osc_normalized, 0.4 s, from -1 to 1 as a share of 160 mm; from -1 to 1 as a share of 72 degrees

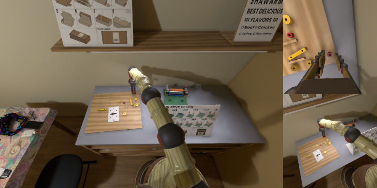R 745 449 48, 1 0 -100, 100 8 1, 36. Base. Camera 55 215 931, 60 13 -79, 22 -98 0

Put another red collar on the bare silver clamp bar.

[0.000, -0.002, -0.072, 0.000, 0.000, 0.000, 0.45, 0.000, 0.000, 0.000]
